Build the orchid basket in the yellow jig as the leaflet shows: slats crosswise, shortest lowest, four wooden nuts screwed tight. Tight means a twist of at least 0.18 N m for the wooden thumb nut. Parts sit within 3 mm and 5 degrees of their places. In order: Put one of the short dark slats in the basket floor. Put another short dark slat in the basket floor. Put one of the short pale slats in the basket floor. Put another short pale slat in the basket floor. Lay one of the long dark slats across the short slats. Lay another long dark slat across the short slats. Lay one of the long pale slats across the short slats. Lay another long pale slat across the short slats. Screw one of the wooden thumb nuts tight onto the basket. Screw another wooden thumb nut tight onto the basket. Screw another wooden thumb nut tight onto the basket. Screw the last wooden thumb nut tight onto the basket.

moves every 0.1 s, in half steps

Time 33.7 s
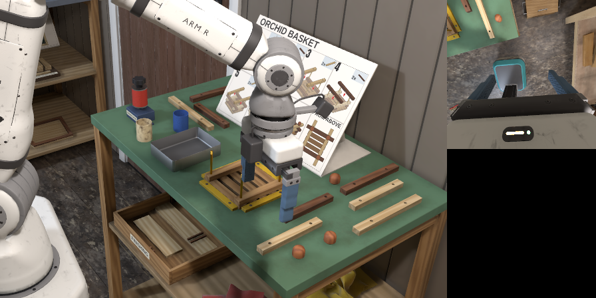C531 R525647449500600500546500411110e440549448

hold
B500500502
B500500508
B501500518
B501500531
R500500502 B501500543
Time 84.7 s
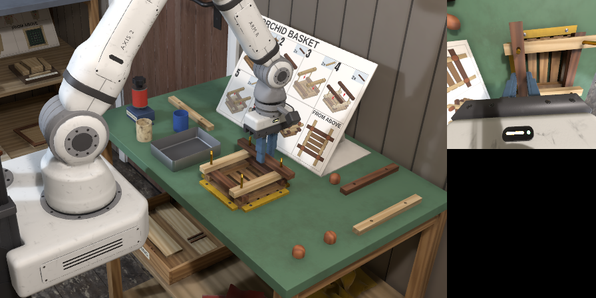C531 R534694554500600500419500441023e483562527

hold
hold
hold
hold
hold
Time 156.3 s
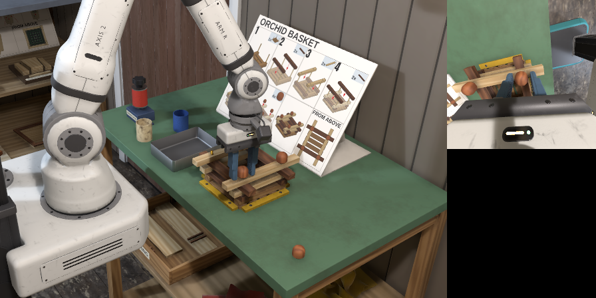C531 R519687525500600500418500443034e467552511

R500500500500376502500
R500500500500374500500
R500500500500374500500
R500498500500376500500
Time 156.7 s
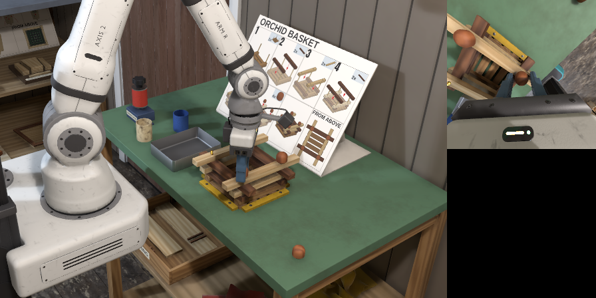C531 R519687525500600500493500400034e467552511

R500500500500376502500
R500500500500376502500
R500500500500376500500
R500498500500374500500
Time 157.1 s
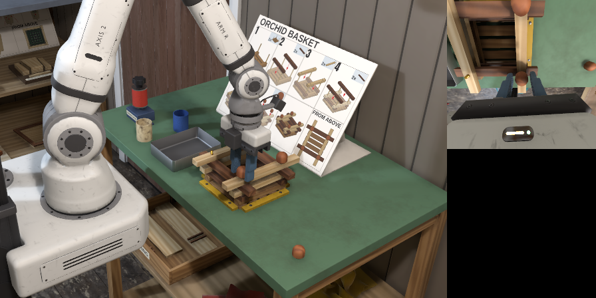C531 R519687525500600500573500432034e467552511

R498498500500374500500
R500500500500376500500
R500500500500376500500
R500500498500376502500
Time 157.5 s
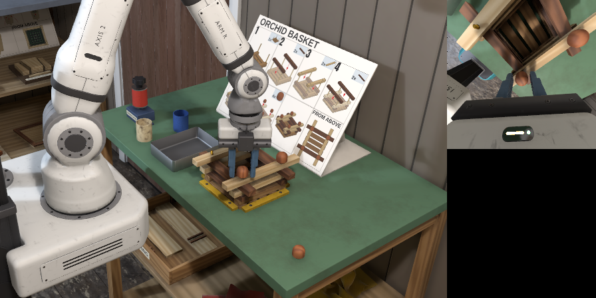C531 R519687525500600500599500515034e467551511

R500498498500374502500
R500498500500374500500
R500498500502376500500
R500500500500376500500
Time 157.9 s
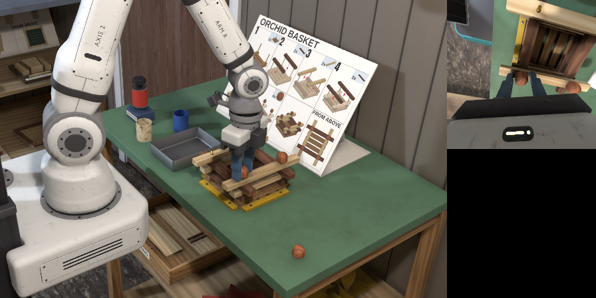C531 R519686525500600500549500587034e467551511

R500500500500384500466
R500500502500424500500
hold
hold
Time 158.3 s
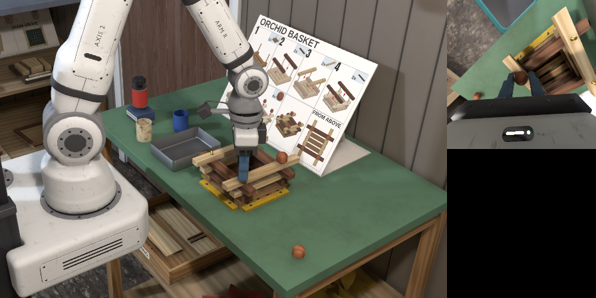C531 R519686525500600500496500600026e467551511

R500500500
hold
R500500500500508500500
R500500500500550500500
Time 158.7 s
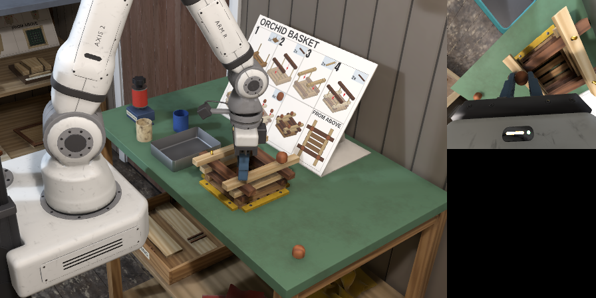C531 R519686525500600500496500600025e467551511

R500500500500596500500
R500500500500620500500
R500500500500624500500
R500500500500624500500
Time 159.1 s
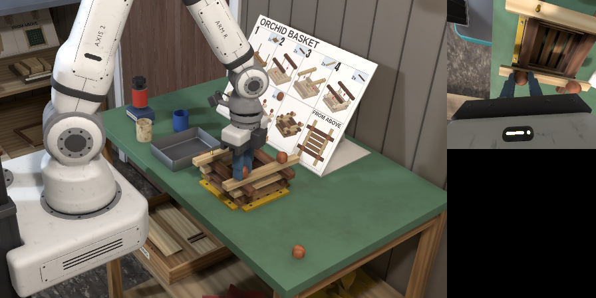C531 R519686525500600500568500573025e467551511

R500500500500624500500
R500500500500624500500
R500500498500626500500
R500500498498626500500
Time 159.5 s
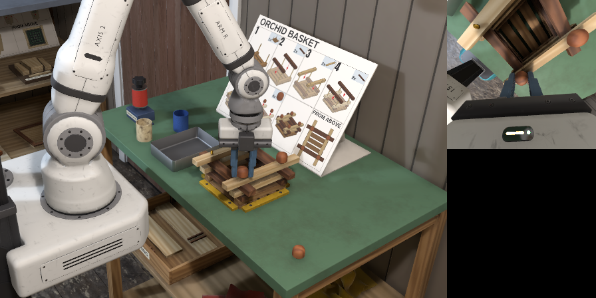C531 R519687525500600500600500493025e467551511

R498500500498624500500
R500500500500624500500
R500500500500624498500
R500500500498626498500
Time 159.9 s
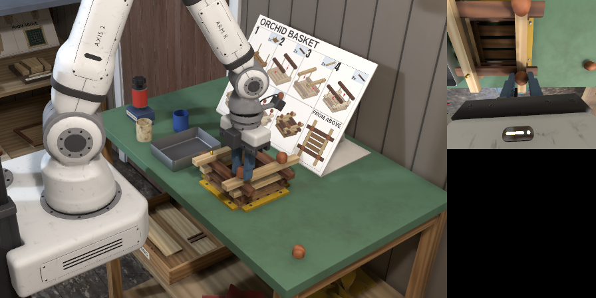C531 R519687525500600500556500417025e467551511

R500500500500626500500
R500500500500624500500
R500500500500624500500
R500500500500626500500
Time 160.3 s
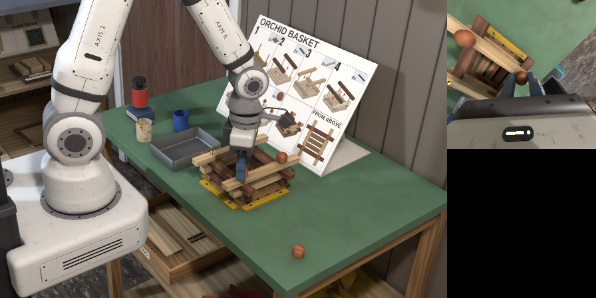C531 R519687525500600500471500404025e467551511

R500500500500626500500
R500500500498624500500
R500500500498624500500
R500500500500624500500
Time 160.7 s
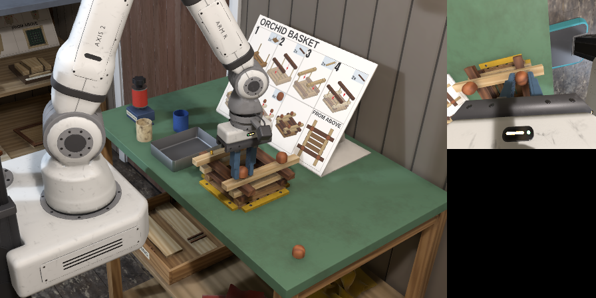C531 R519687525500600500407500463025e467551511

R500500500500626500500
R500500500500626500500
R500500500498624500500
R500500500498624500500
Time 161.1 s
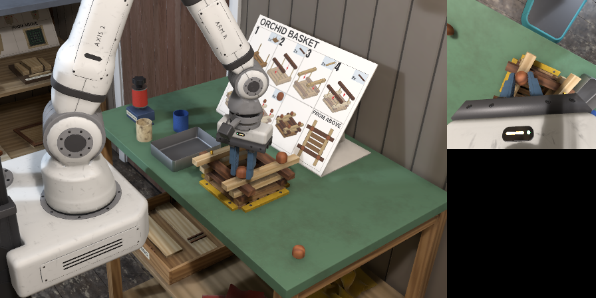C531 R519687525500600500413500550025e467551511

R500500500500616498510
R500500500500576498509
hold
hold
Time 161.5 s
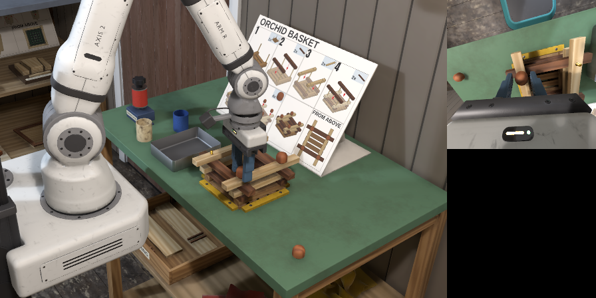C531 R519687525500600500453500588035e467551511

R500500500500500500500
hold
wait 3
R500500500500450500500
R500500500500400500500
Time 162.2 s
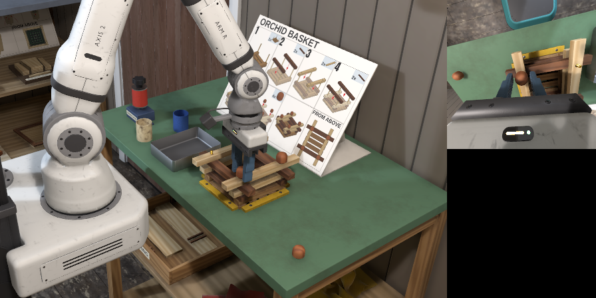C531 R519687525500600500443500582034e467551511

R500500500500378500500
R500500500500376500500
R500500500500374500500
R500500500500374502500
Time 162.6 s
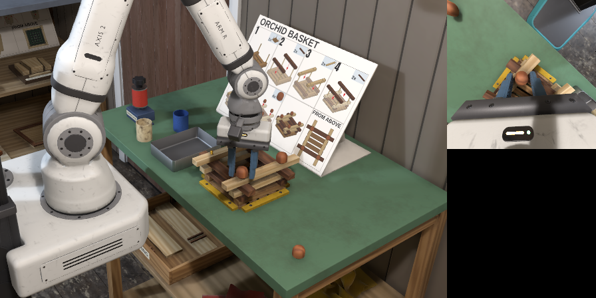C531 R519687525500600500400500507034e467551511

R500500500500376502500
R500500500500376500500
R500498500500376500500
R500498500500376500500
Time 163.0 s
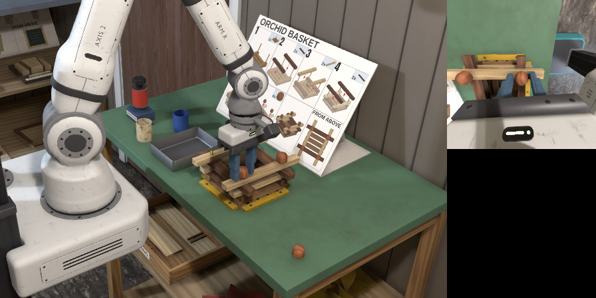C531 R519687525500600500432500427034e467551511

R500500500500376502500
R500500500500374502500
R500500500500374500500
R500500500500376500500
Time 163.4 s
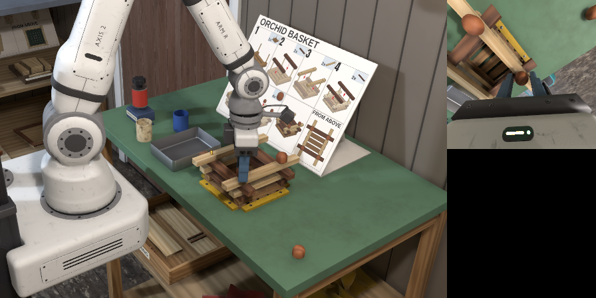C531 R519687525500600500515500401034e467552511

R500500500500376500500
R500500500500374502500
R500500500500374502500
R500500500500376500500
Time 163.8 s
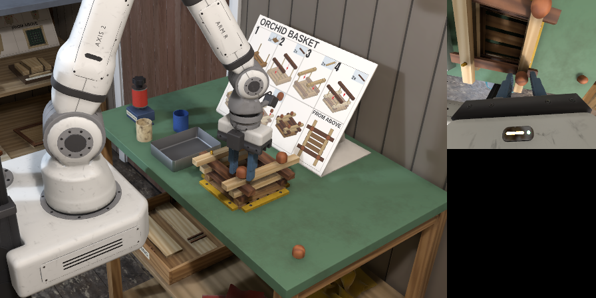C531 R519687525500600500587500451034e468552511

R500498500502376500500
R500498500500376500500
R500500500500376500500
R500500500500376500500
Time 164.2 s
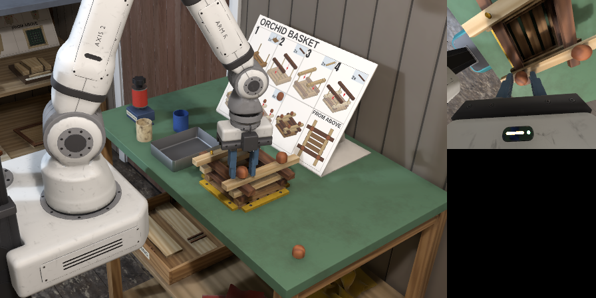C531 R519687525500600500593500537034e467552511

R500500498500374500500
R500500498500374500500
R500500500500376500500
R500500500500384502466
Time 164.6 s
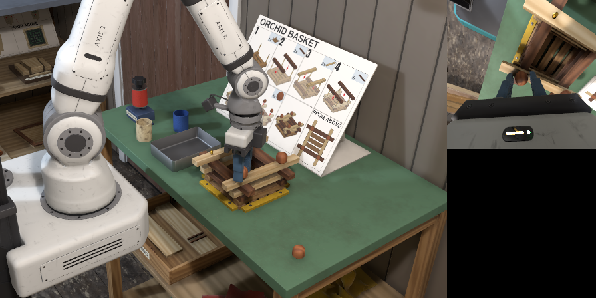C531 R519687525500600500529500596034e467551511

R500500500500424502500
hold
hold
hold
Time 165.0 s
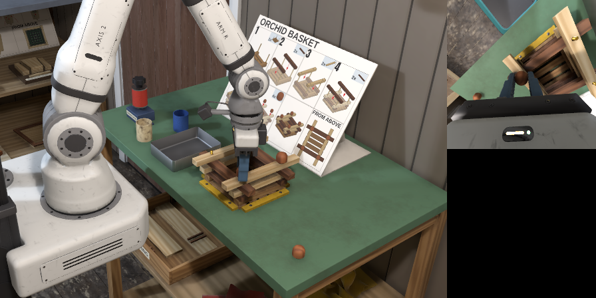C531 R519687525500600500496500600026e468552511

hold
R500498500500508498500
R500498500500550498500
R500498500500596500500
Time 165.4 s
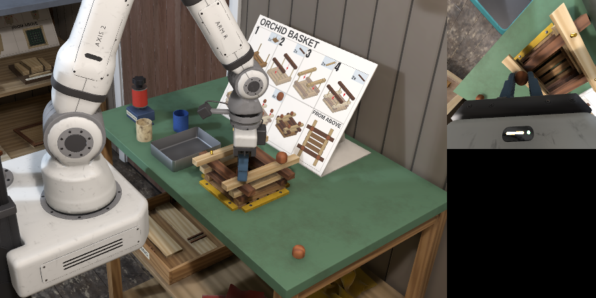C531 R519687525500600500510500600025e467552511

R500500500500620500500
R500500500500624500500
R500498500500624498500
R500498500500624498500
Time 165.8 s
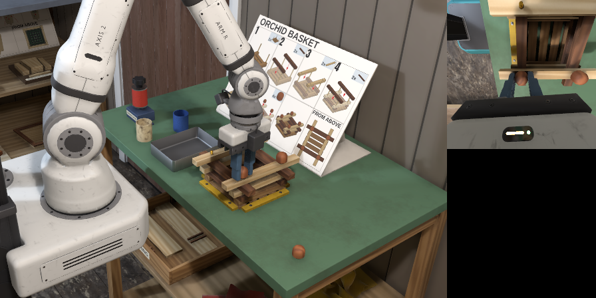C531 R519687525500600500583500556025e467552511

R500498500500624500500
R500500500500626500500
R500500500500626500500
R500500500500624500500
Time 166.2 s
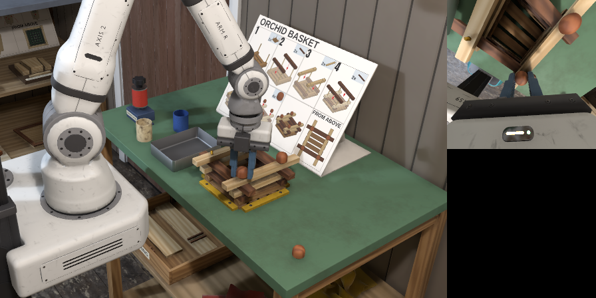C531 R519687525500600500595500470025e468552511

R500500500500624500500
R500500500500626500500
R500500500498626500500
R500500500498624500500
